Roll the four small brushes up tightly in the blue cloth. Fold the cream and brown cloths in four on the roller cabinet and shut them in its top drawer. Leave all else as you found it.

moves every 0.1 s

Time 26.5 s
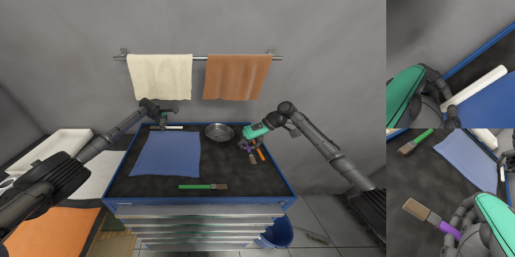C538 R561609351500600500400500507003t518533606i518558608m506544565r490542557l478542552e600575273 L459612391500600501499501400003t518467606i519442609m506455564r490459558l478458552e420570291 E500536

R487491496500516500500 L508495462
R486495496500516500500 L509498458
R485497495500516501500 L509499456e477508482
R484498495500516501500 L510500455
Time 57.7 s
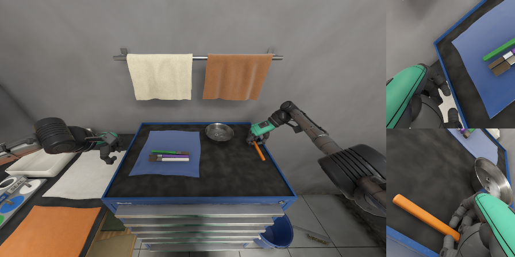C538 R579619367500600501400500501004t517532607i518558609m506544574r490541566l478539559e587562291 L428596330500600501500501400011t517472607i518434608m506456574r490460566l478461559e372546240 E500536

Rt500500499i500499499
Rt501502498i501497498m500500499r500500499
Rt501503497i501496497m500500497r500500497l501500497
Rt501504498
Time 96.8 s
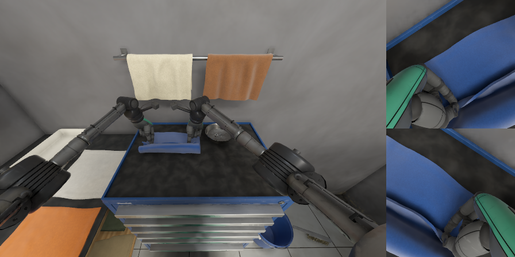C538 R495614366483587454501547588000t516540622i517552623m507544571r490540563l479539557e552568297 L447614367518587454499453412000t516458621i517448623m507456571r490460563l479461557e411569288 E500536

Rt499493502i499508502m499500502r500500502l500500502 Lt500498500i500501500m500500497l501500498
Rr500500502l500500502 Lt500500501i500499501m500500497r500500497l500500498
Rm500500502r500500502 Lt499502501i499498501m500500497r500500497l500500498
Ri499503501m500500502r500500502l500500502 Lm500500497r500499498l500499498
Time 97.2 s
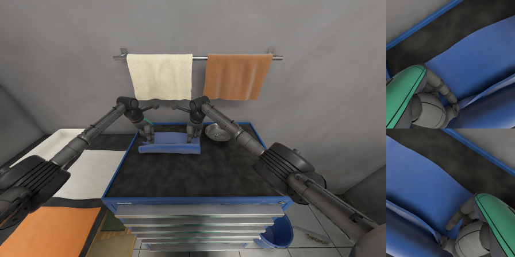C538 R495614366483587454501547588003t515533624i516560625m506544573r490540565l479539558e552568297 L447614367518587454499453412000t515459623i516445624m507456567r490460559l479460554e411569288 E500536

Rl500500501 Lt499511502i499493502m500500504r500500504l500501503
Lt499512502l500501504
Lt500508502
Lt500502500m499500502r500500502l500500502
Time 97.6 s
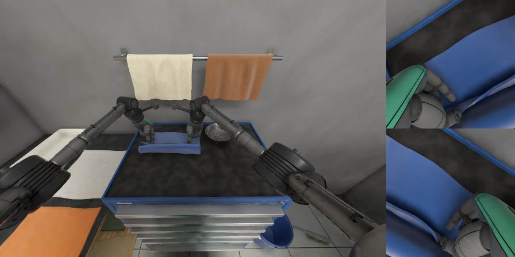C538 R495614366483587454501547588004t515533624i516561625m506544574r490540566l478539559e552568297 L447614367518587454499453412007t515470625i516439626m507456571r490460564l479461557e411569288 E500536

R500499500 L500499500t501499500m499500502r500500502l500500502
R500495500502500500500 L500495500501500500500t500498500m500500502
R500490500503500500500 L500489501503500500500t500499500m500500502
R500487500504500500500 L501486500504500500500m500500502r500499501
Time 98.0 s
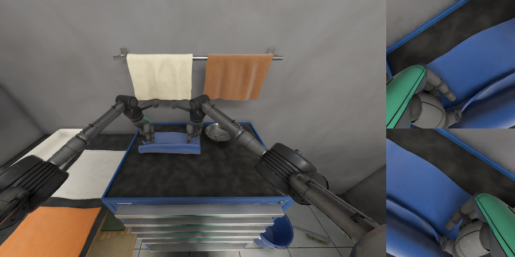C538 R496612366483588456501545590005t515533624i516561625m506544574r490540566l478539559e553568297 L447611367517588456499455410006t515468624i516439626m506456573r490460565l478461559e411568287 E500536

R498486499505500500500 L502486499505500500500
R496488496507498501500 L504488496507501500500
R495490493510496502500 L506490494510503499500
R494492490513495502500 L509492490513505498500
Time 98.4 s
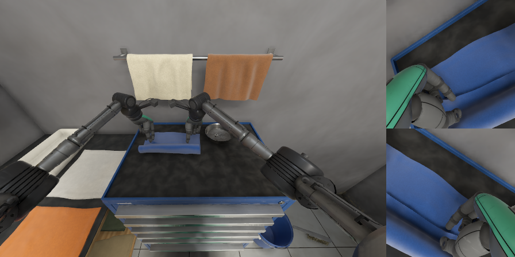C538 R494607365483593466497534594005t515533624i516561625m506544574r490540566l478539559e557570296 L449607366517592466497466406005t515468624i516439626m506456574r490460566l478461559e406569284 E500536

R492494487515494503500 L511493487515506497500
R491495486516493503500 L512493485516506497500
R490495486516493503500e521512490 L512494485516506497500
R490494486515494503500 L513495485515506496500
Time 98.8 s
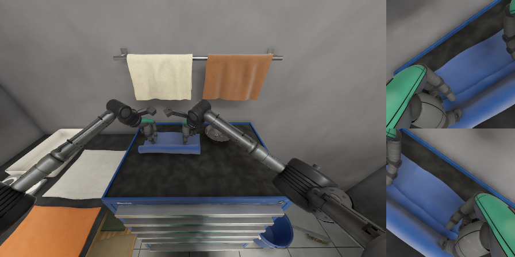C538 R490605361482597487488511599005t515533624i516561625m506544574r490540566l478539559e566576292 L454605361518597486487488401005t515468624i516439626m506456574r490460566l478461559e398573275 E500536

R491495486514494503500 L512495486514506496500e482503478
R494497491510496503500 L509497490510504498500
R498499496 L504499496504502499500
hold
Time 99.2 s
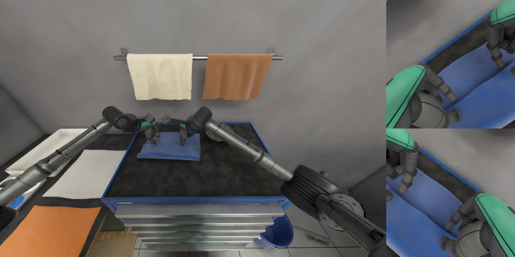C538 R488604358479598497483499599005t515533624i516561625m506544574r490540566l478539559e570579289 L457603358520598496483500402005t515468624i516439626m506456574r490460566l478461559e393574269 E500536

hold
L500500500500500500500
hold
hold
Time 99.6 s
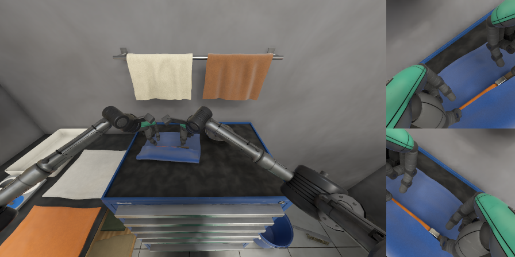C538 R488604358479598497483500599005t515533624i516561625m506544574r490540566l478539559e570579289 L457603358520598496483500402005t515468624i516439626m506456574r490460566l478461559e393574269 E500536

hold
hold
Lt500504501i500495501m500500503r500500501
Lt500516502i500483502m499499517r500502510l501501504
Lt500532501i500469501m498480540r498493536l501500524
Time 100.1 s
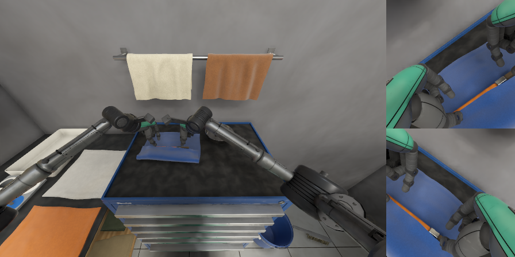C538 R488604358479598497483500599005t515533624i516561625m506544574r490540566l478539559e570579289 L457603358520598496483500402020t515477626i516428627m506457585r491461572l479462562e393574269 E500536

Lt500536499i503465499m498447546r496460553l498479545
Lt501527498i503478498m499447532r496440543l492444541
Lt500516497i505485497r497447520l492439520
Lm500482500r501469502l495456498
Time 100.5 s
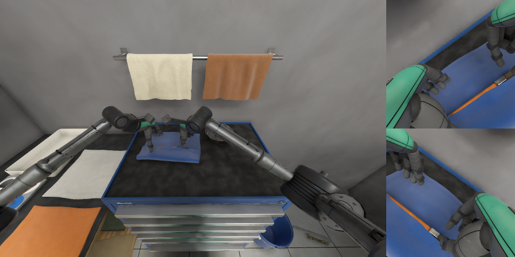C538 R488604358479598497483500599005t515533624i516561625m506544574r490540566l478539559e570579289 L457603358520598496483500402095t515510624i520397625m504403626r486404623l472407608e393574269 E500536

Lm500490499r501485498l500483494
Lm500493499l500493496
Lt500501500
Rt500496501i500506501m500500503 Ll500498499
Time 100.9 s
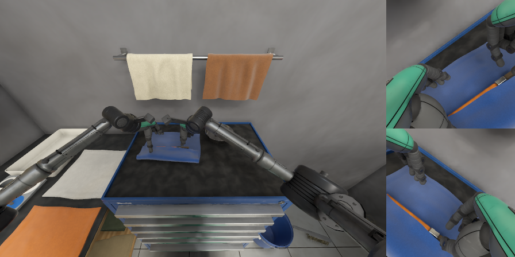C538 R488604358479598497483500599005t515533624i516561625m506544574r490540566l478539559e570579289 L457603358520598496483500402096t515512623i521394624m504394625r487393621l472396602e393574269 E500536

Rt500483503i499516502m499501517r500498510l501499503
Rt500471502i501530502m498520540r499508536l501498522
Rt500462498i504535499m498553546r496540554l498520545
Rt500471496i503525497m499553531r498565543l493556542
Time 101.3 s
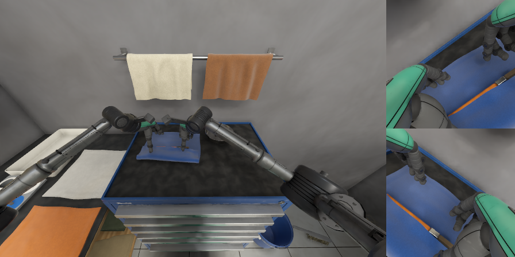C538 R488604358479598497483500599071t515499626i518596627m504576622r488560615l478545596e570579289 L457603358520598496483500402096t515512623i521394624m504394625r487393621l472396602e393574269 E500536

Rt500482496i505515496m500537510r499558519l492565520
Ri503507498m500518500l496540500
Rm500510500r500511498l499517494
Rm500507500l500507496
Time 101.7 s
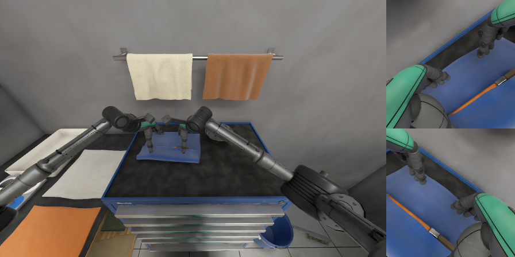C538 R488604358479598497483500599096t515488623i521605624m504605625r488606622l472601604e570579289 L457603358520598496483500402096t515512623i521394624m504394625r487393621l472396602e393574269 E500536

hold
Rl500502499
hold
hold
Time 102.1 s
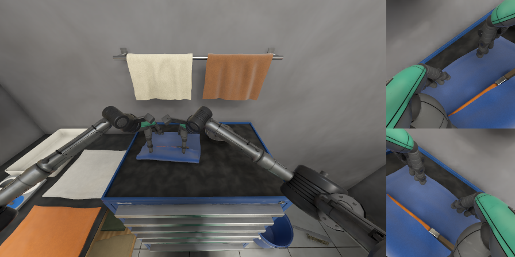C538 R488604358479598497483500599096t515488623i521606624m504606625r487607622l472604602e570579289 L457603358520598496483500402096t515512623i521394624m504394625r487393621l472396602e393574269 E500536

hold
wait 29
R500505492501499500500t500503501i500497501m500497500r500497500l500498501 L500505492502500500500t500497501i500502501m500503500r500503500l500501501
R500510484503499500500 L500510485503500500500t500494502m500501501l500502501
R500513480504500500500 L500513481504500500500t500490503i500504502m500503501
